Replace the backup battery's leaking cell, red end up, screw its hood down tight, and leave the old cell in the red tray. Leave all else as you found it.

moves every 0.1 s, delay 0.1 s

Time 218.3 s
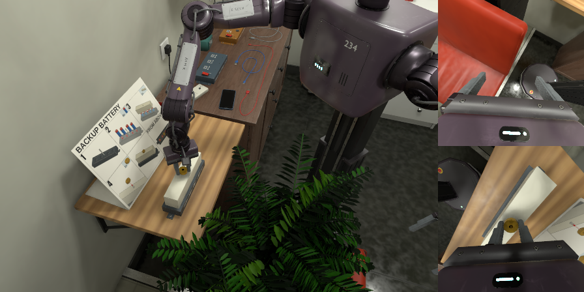C547 R472731431500600500404500472031e489616489 L642707345444583496489498599110e654581336

R501500502500555499500
R501500502500555499500
R501500502500555500500
R501500502500555500500
R501500502500555499500
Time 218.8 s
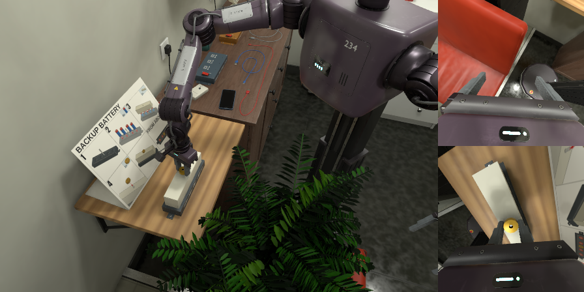C547 R472731431500600500427500569031e490624493 L642707345444583496489498599110e654581336

R501500502500555499500
R501500502500555500500e503509502
R501500502500555500500
R501500502500555500500
R501500502500555500500
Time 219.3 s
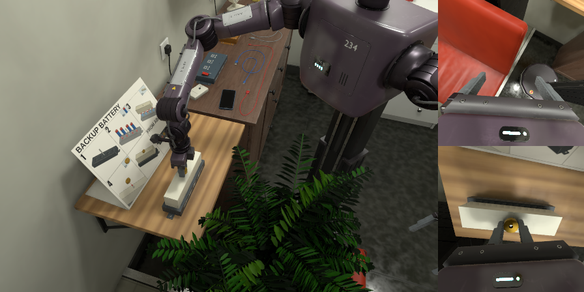C547 R472731431500600500523500597031e491630496 L642707345444583496489498599110e654581336

R501500502500555500500
R501500502500555500500
R501500502500555500500e503508500
R501500502500555500500
R501500502500555500500
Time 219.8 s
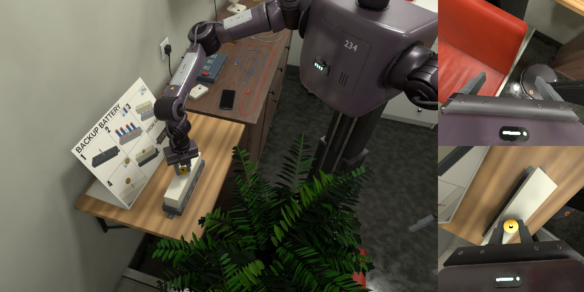C547 R472731431500600500596500529031e493636497 L642707345444583496489498599110e654581336

R501500502500555500500
R501500502500555500500
R501500502500555500500
R501500502500555500500e504507500
R501500502500555500500e500500499
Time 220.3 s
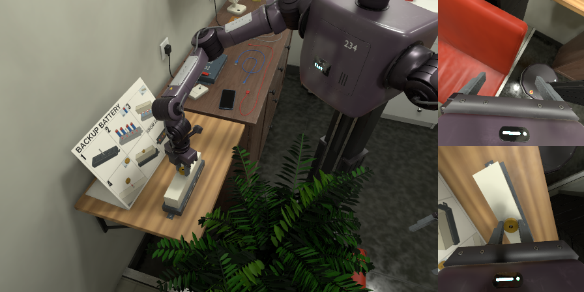C547 R472731431500600500573500431031e496641498 L642707345444583496489498599110e654581336

R501500502500553500500
R501500502500545500500
R501500502500534500500
R501500502500519500500
hold
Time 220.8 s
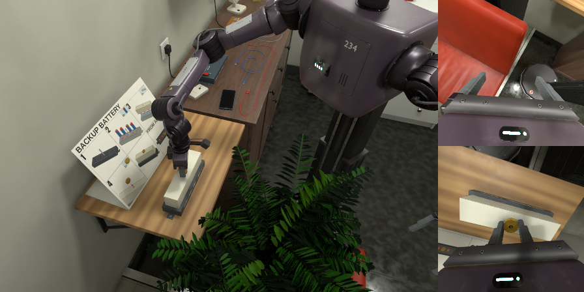C547 R472731431500600500500500400031e497643498 L642707345444583496489498599110e654581336

hold
R501500502500500500510
hold
hold
hold
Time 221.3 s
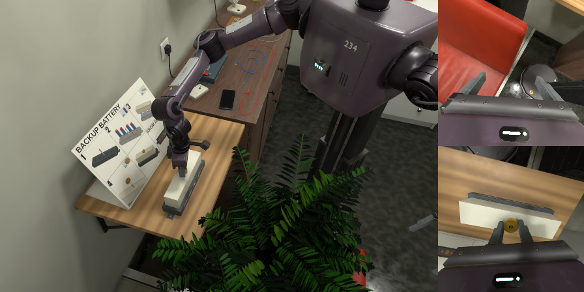C547 R472731431500600500497500400031e497644498 L642707345444583496489498599110e654581336

hold
hold
R500499501499497500500
R500499501499486500500
R501499501500473500500e496492497
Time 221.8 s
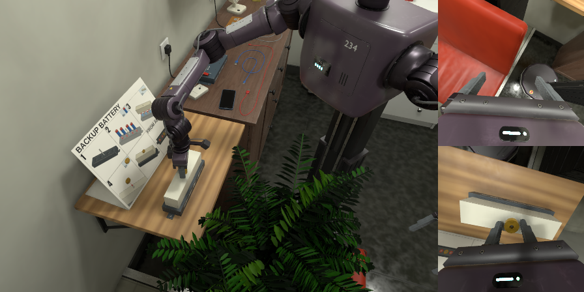C547 R472731432500600500502500400041e497644499 L642707345444583496489498599110e654581336

R500499500500460500500
R500499501500450500500
R501499502500446500500
R500499501499445500500
R500499501499445501500
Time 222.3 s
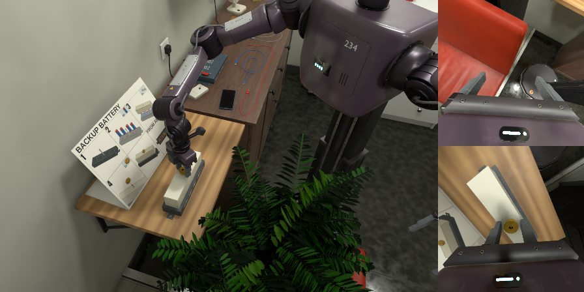C547 R472731431500600500577500436041e495640498 L642707345444583496489498599110e654581336

R500499502500445501500e495489496
R500499501500445500500
R501500501500445500500
R501500501500445500500
R500499502500445500500
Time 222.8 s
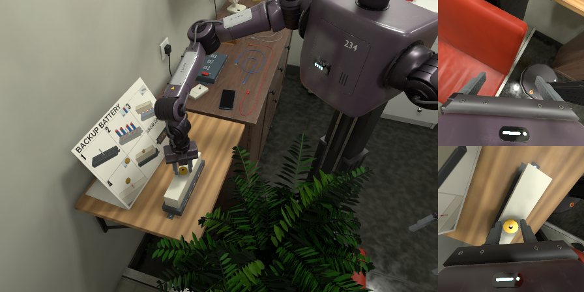C547 R472731431500600500594500534041e493634497 L642707345444583496489498599110e654581336

R500499501499445500500e496488495
R501499501499445500500
R500499501500445501500
R500500502500445501500
R501499501500445500500
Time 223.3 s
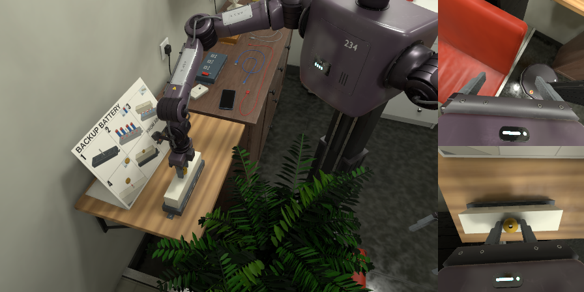C547 R472731431500600500517500598041e491628495 L642707345444583496489498599110e654581336

R501499502500445500500e497487493
R500499501499445500500
R500499502499445500500
R500500502500445500500
R500500501500446500500
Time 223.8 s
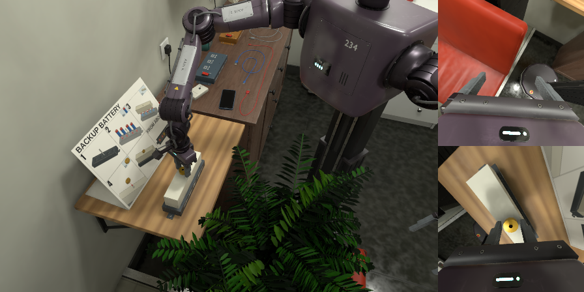C547 R472731432500600500423500564041e490622492 L642707345444583496489498599110e654581336

R501499501500446500500
R501499502499445500500e498485490
R500499501499445500500
R500499501500447501500e500491492
R501499502500455500500
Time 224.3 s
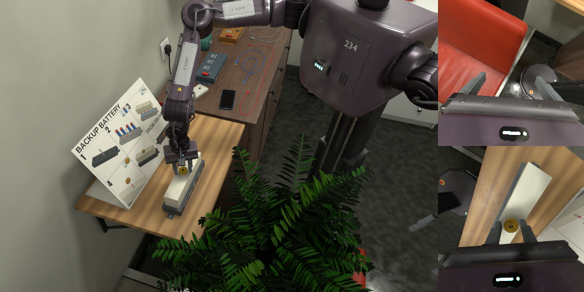C547 R472731431500600500406500467041e489615488 L642707345444583496489498599110e654581336

R501500502500465500500e500498495
R500499501500481500500
R500500502500494500500
hold
R501500502500501500460
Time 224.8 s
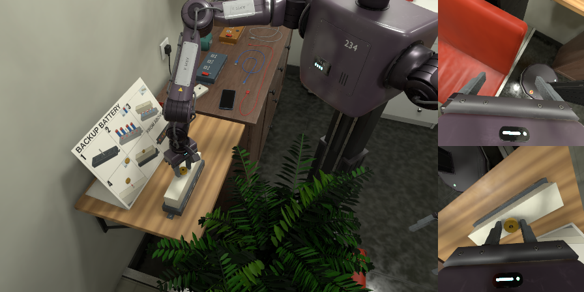C547 R472731431500600500428500430041e489613486 L642707345444583496489498599110e654581336

hold
hold
R500499501
hold
hold
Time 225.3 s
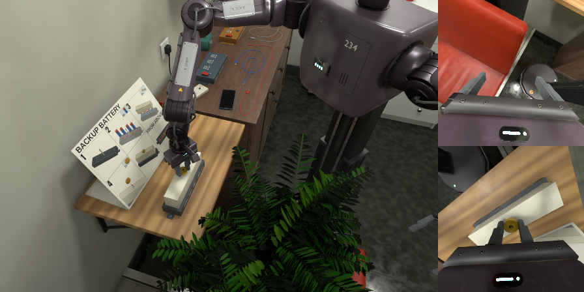C547 R472731431500600500428500431031e489613486 L642707345444583496489498599110e654581336

R501499502500502500500
R501499502500513500500
R501499502500527500500
R501499502500540500500
R501500502500550500500
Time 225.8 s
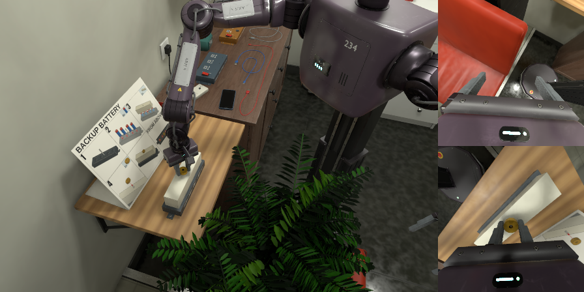C547 R472731431500600500411500454031e489615488 L642707345444583496489498599110e654581336

R501500502499554500500
R501500502499555500500
R501500502500555499500
R501500502500555499500
R501500502500555500500
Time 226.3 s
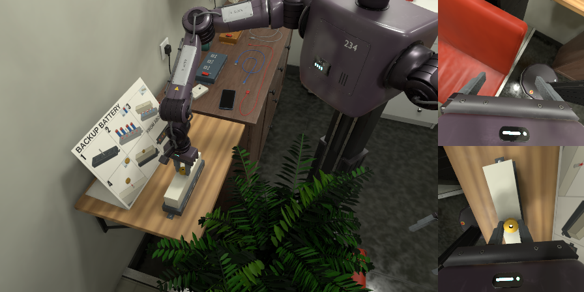C547 R472731431500600500415500552031e489622492 L642707345444583496489498599110e654581336

R501500502500555500500
R501500502500555499500e503509503
R501500502500555499500
R501500502500555500500
R501500502500555500500
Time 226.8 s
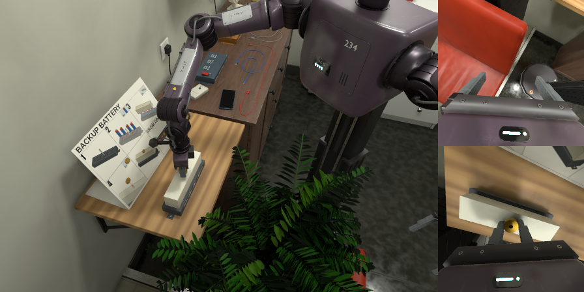C547 R472731431500600500502500600031e491628495 L642707345444583496489498599110e654581336

R501500502500555500500
R501500502500555500500
R501500502500555500500e503508500
R501500502500555500500
R501500502500555500500
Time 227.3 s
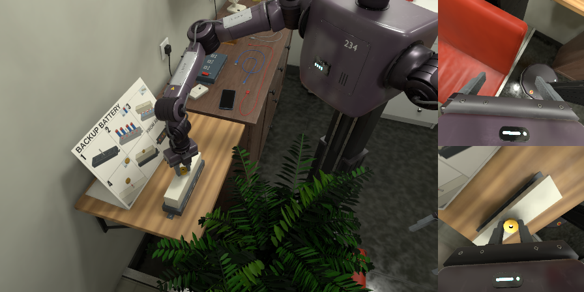C547 R472731431500600500588500548031e493634497 L642707345444583496489498599110e654581336

R501500502500555500500
R501500502500555500500
R501500502500555500500
R501500502500555500500
R501500502500555500500e503507499
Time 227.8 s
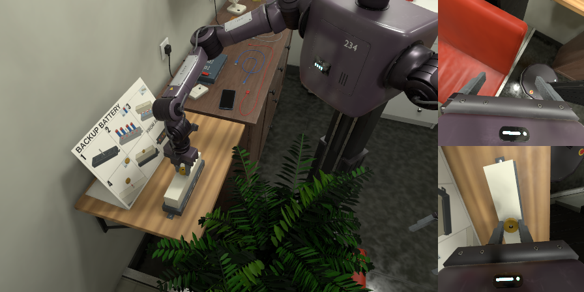C547 R472731431500600500586500448031e495640498 L642707345444583496489498599110e654581336

R501500502500555500500
R501500502500554500500
R501500502500545500500
R501500502500534500500
R501500502500519500500
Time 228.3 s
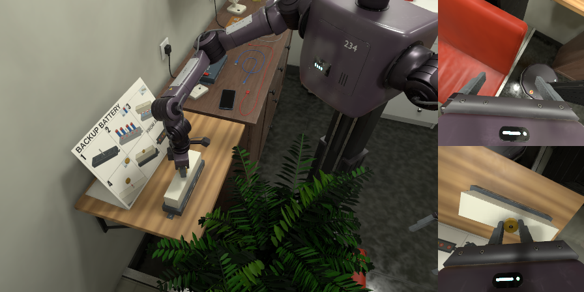C547 R472731431500600500509500400031e498644498 L642707345444583496489498599110e654581336

hold
hold
R501499502500500500510
hold
hold
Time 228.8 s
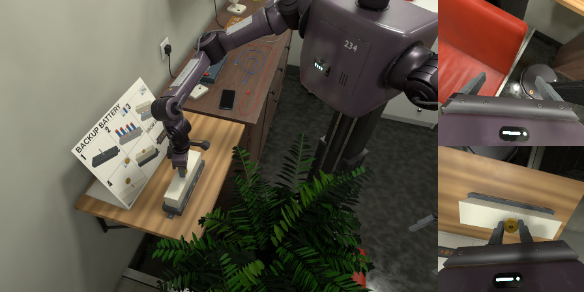C547 R472731431500600500497500400031e498645498 L642707345444583496489498599110e654581336

hold
hold
R501499501499499500500
R500500500499497500500
R500500500500486500500
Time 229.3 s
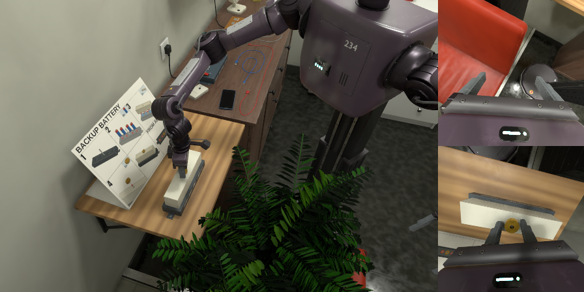C547 R472731432500600500498500400041e498645499 L642707345444583496489498599110e654581336

R500499501500473500500
R500499501500460500500
R500499501500450500500e494488497
R501499502500446500500
R500499502499445500500
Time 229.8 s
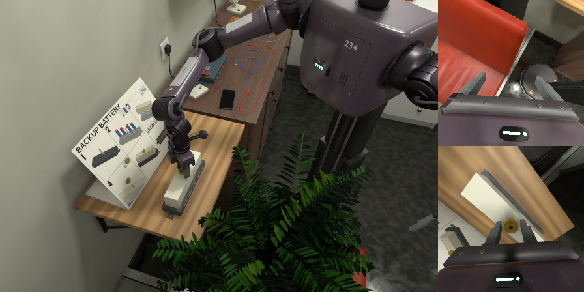C547 R472731431500600500562500421041e496642498 L642707345444583496489498599110e654581336

R500500501499445500500
R500500501500445501500
R501499501500445501500
R501499501500445500500
R500499502500445500500
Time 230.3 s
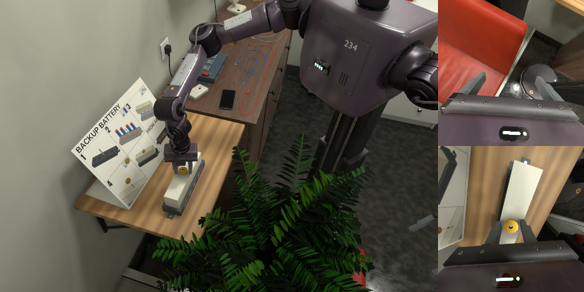C547 R472731431500600500599500514041e494637498 L642707345444583496489498599110e654581336

R500499502500445500500e495488495
R501499502500445500500
R501499501499445500500
R501500501499445500500
R500499501500445501500
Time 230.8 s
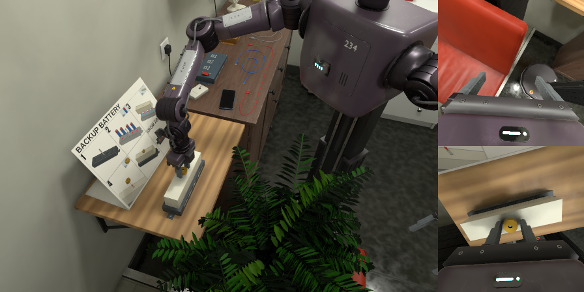C547 R472731432500600500538500593041e492632496 L642707345444583496489498599110e654581336

R500499501500445500500e496486491
R500499501500445500500
R500499501499445500500
R501500502499445500500
R500500502500445501500
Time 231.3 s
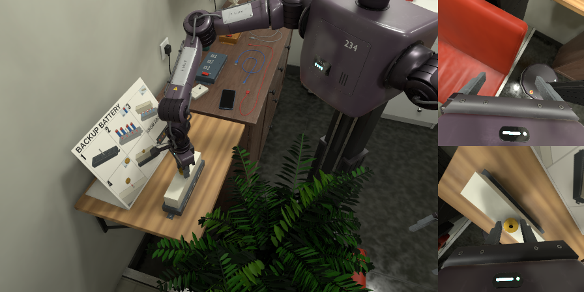C547 R472731431501600500439501579041e490625493 L642707345444583496489498599110e654581336

R500499502500445501500
R501499501500445500500
R501499501500445500500
R500499501500446500500
R500500501500447500500e499487488
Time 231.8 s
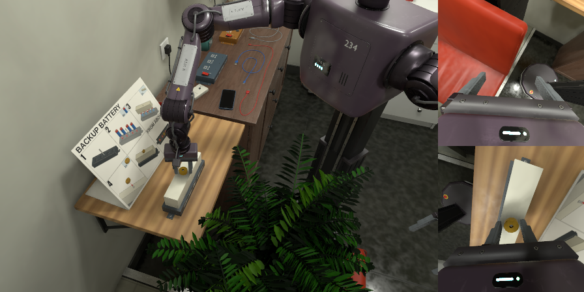C547 R472731431500600500401500486041e489619490 L642707345444583496489498599110e654581336

R500500502500455500500
R500499502500466500500
R501499502500481500500
hold
hold
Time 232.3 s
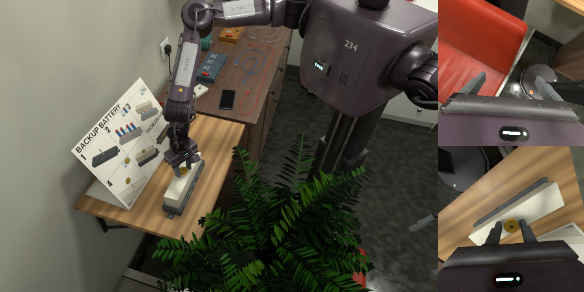C547 R472731432500600500428500431041e489614487 L642707345444583496489498599110e654581336

R500499501499500500460
hold
hold
hold
hold
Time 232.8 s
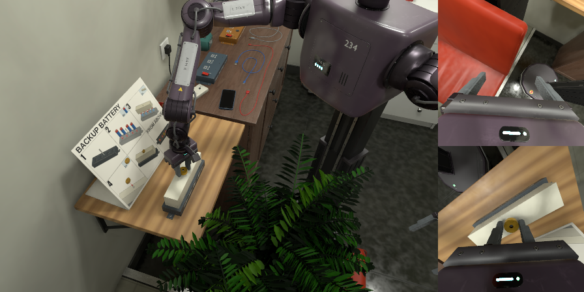C547 R472731431500600499428499431031e489614487 L642707345444583496489498599110e654581336

R501500502
R501500502500503500500
R501500502500514499500
R501500502500527499500
R501500502500540499500
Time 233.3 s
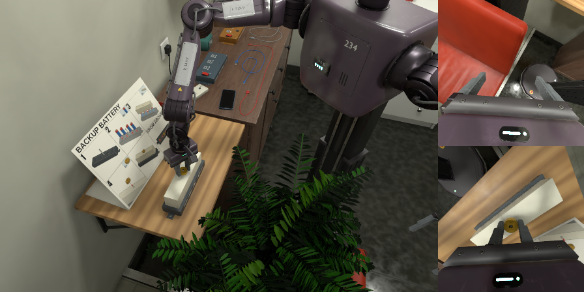C547 R472731431500600499419499442031e489614488 L642707345444583496489498599110e654581336

R501500502500550499500
R501500502500554499500
R501500502500555499500
R501500502500555499500
R501500502500555499500e502511502
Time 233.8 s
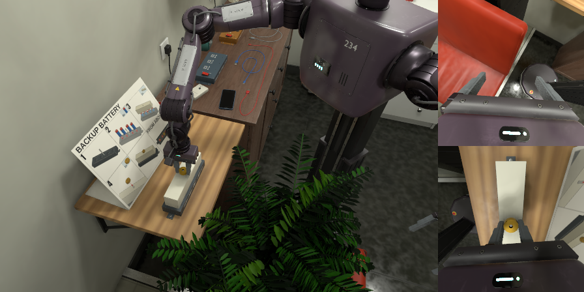C547 R472731431500600500406500533031e489621492 L642707345444583496489498599110e654581336

R501500502500555499500
R501500502500555499500
R501500502500555500500
R501500502500555500500
R500500502500555500500
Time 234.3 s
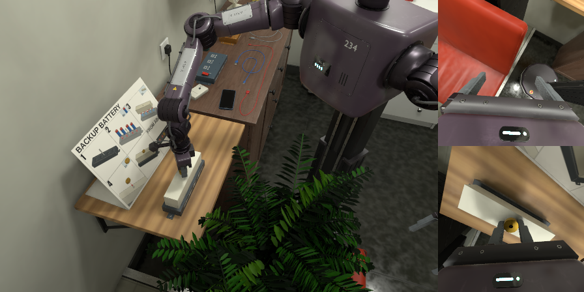C547 R472731431500600500482500598031e491627494 L642707345444583496489498599110e654581336

R500500502500555500500
R500500502500555500500e503508501
R501500502500555500500
R501500502500555500500
R501500502500555500500
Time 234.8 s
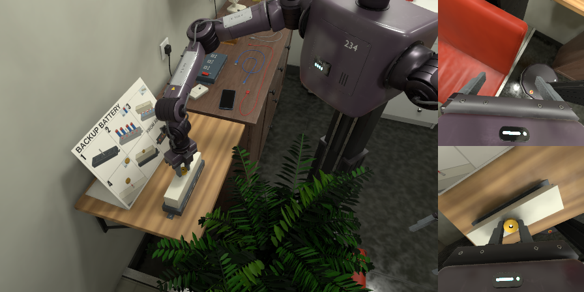C547 R472731431500600500576500565031e492633496 L642707345444583496489498599110e654581336

R501500502500555500500
R501500502500555500500
R501500502500555500500
R501500502500555500500e503506500
R501500502500555500500
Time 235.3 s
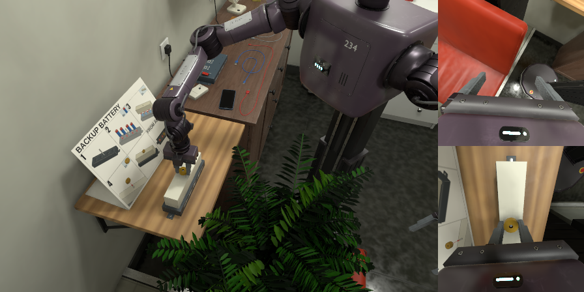C547 R472732431500600500594500467031e495639498 L642707345444583496489498599110e654581336

R501500502500555500500
R501500502500555500500
R501500502500553500500
R501500502500545500500
R501500502500534500500
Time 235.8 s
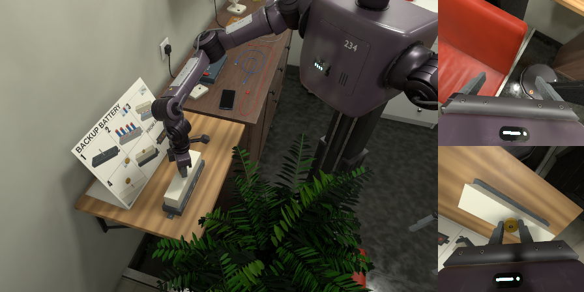C547 R472732431500600500522500402031e497644498 L642707345444583496489498599110e654581336

R501500502500519500500
hold
R501500502500501500500
hold
R501500502500499500511
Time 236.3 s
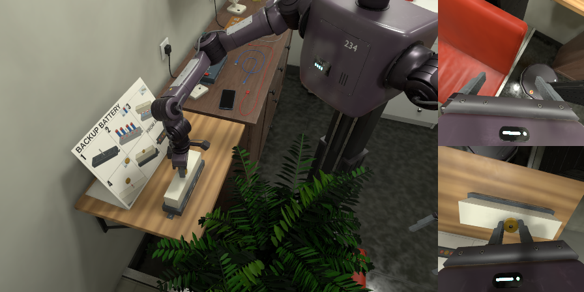C547 R472732431500600500497500400031e498645498 L642707345444583496489498599110e654581336

hold
hold
hold
hold
R500499500499500500500
R500499500499498500500
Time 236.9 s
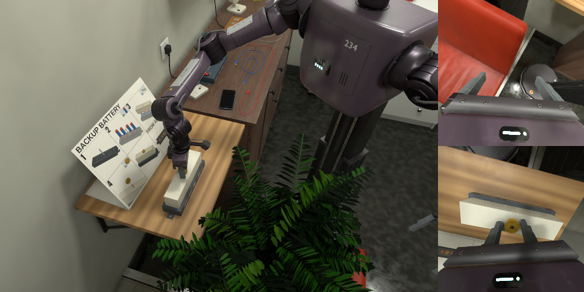C547 R472732432500600500498500400042e498645498 L642707345444583496489498599110e654581336

R501499501500486500500
R501499501500473500500
R500500501500460500500
R500500502500450500500e494489497
R500499502500446500500
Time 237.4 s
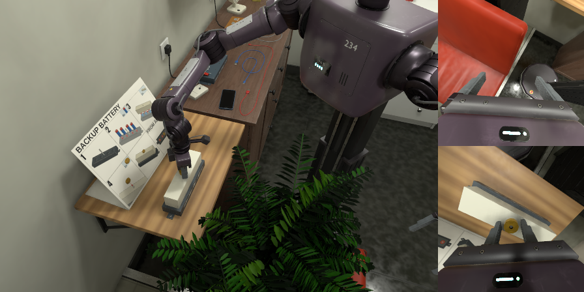C547 R472732431500600500535500406042e497644498 L642707345444583496489498599110e654581336

R500499502500445500500
R501499501499445500500
R501499501499445500500
R500499502500445501500
R500500501500445501500e495488495
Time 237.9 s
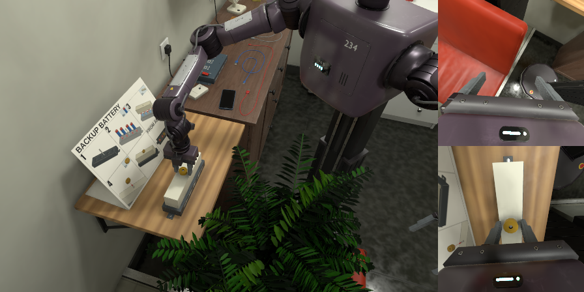C547 R472732431500600500598499483042e495639498 L642707345444583496489498599110e654581336

R500499501500445500500
R500499501500445500500
R501500502500445500500
R501500502500445500500
R500499501499445500500
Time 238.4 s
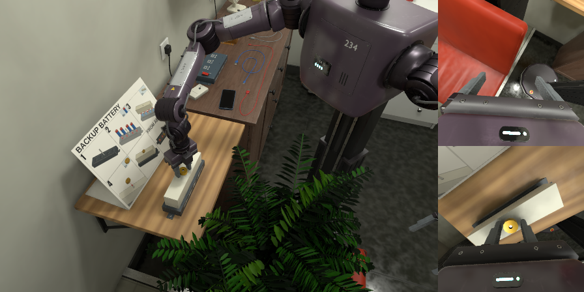C547 R472732432500600500564500577042e492633496 L642707345444583496489498599110e654581336

R501499501499445500500
R501499502500445500500e496487494
R500499501500445501500
R500499501499445501500
R500499501500445500500
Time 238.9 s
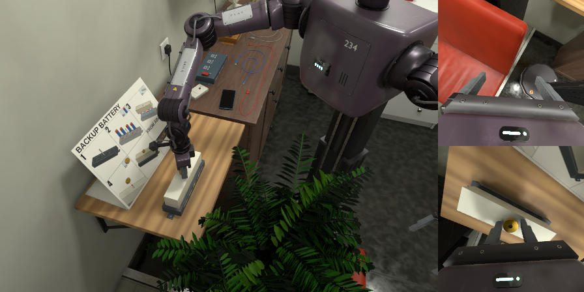C547 R472732431500600500466500594042e490627494 L642707345444583496489498599110e654581336

R500500502500446500500
R500500502500446500500
R501499502500445500500
R500499501500445500500e498486489
R501499501499445500500
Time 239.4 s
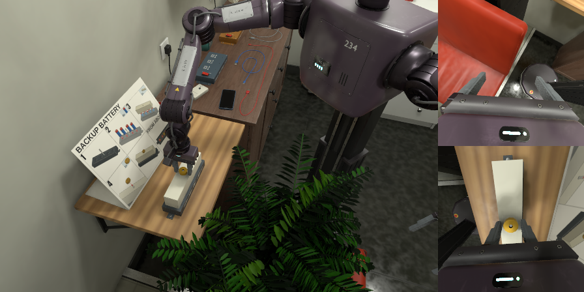C547 R472732432500600500402500518042e489621491 L642707345444583496489498599110e654581336

R501499501499446500500
R500500502500455500500
R500500502500466500500
R500499501500481500500
hold
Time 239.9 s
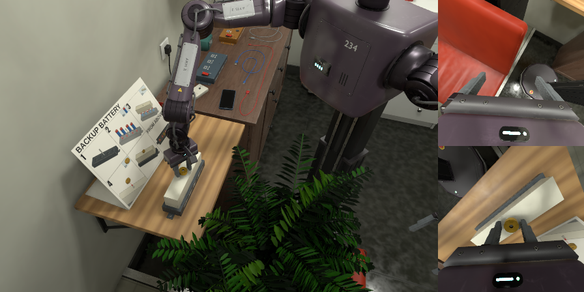C547 R472732432500600500424500435042e489615487 L642707345444583496489498599110e654581336

hold
R500499502500500500460
hold
hold
hold
hold
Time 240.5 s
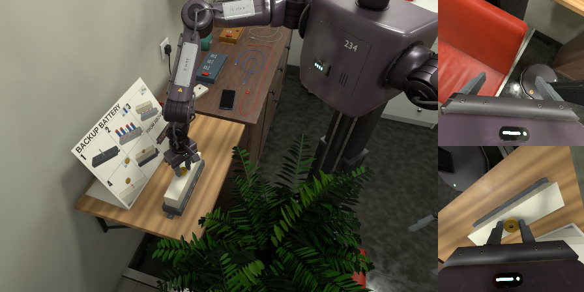C547 R472732431500600500428500431031e489614487 L642707345444583496489498599110e654581336

hold
R501500502500504500500
R501500502500521500500
R501500502500539500500
R501500501500549500500
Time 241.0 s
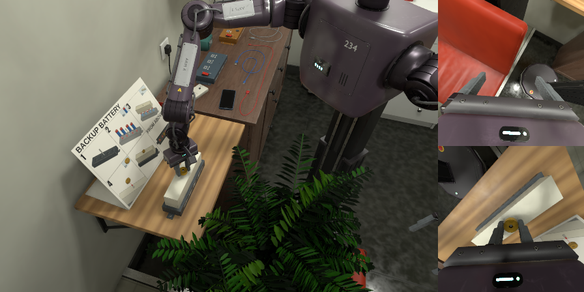C547 R472732431500600500415500448030e489615488 L642707345444583496489498599110e654581336

R501500501500553500500
R501500501499555500500
R501500501499555500500e502512505
R501500501500555500500
R500500501500555500500
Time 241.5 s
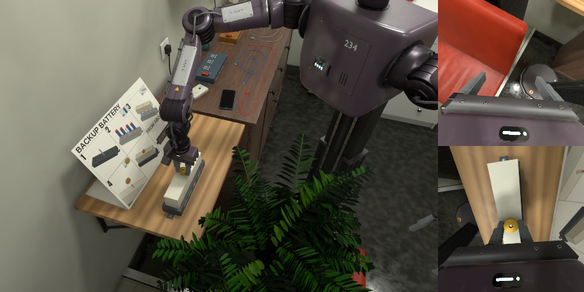C547 R472732431500600500411500545030e489622492 L642707345444583496489498599110e654581336

R500500501500555500500
R500500502500555500500
R500500502500555500500
R500500502500555500500e502508501
R500500502500555500500
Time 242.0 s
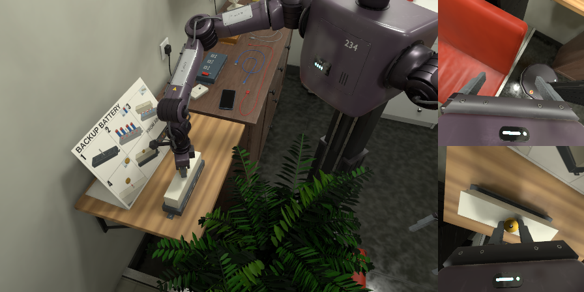C547 R472732431500600500494500600030e491629495 L642707345444583496489498599110e654581336

R500500502500555500500
R500500502500555500500
R500500502500555500500
R500500502500555500500
R500500503499555500500
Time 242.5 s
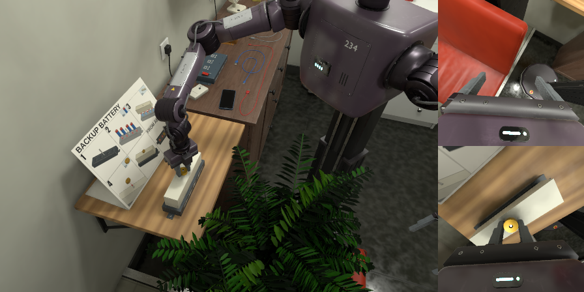C547 R472732431500600500583500555030e493634496 L642707345444583496489498599110e654581336

R501500503499555500500
R501500503500555500500e503507499
R501500503501555499500
R501500503500555499500
R501500503500555499500
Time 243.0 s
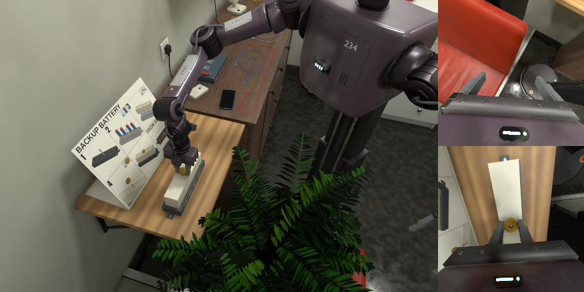C547 R472732431500600500590500456030e495639498 L642707345444583496489498599110e654581336

R501500503500555499500
R501500502500553500500
R500500501500547500500
R499500502500528500500
R499500502499510500500
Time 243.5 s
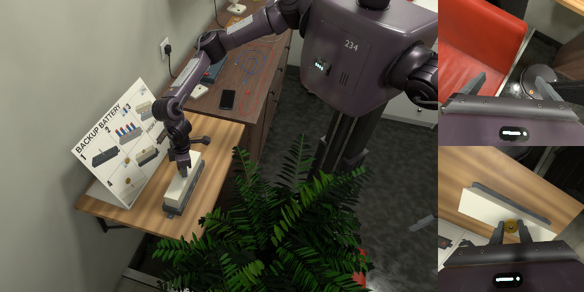C547 R473732431500600500519500402029e498645498 L642707345444583496489498599110e654581336

hold
R500500502500502500500
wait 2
R500500502500515500500
R500500502500526500500
R500500502500520500500
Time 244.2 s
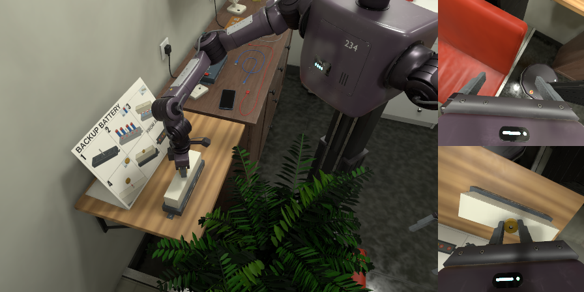C547 R473732431500600500509500400029e498645498 L642707345444583496489498599110e654581336

R499500502500509500500
hold
R500500502
R500500502500502500526
hold
hold
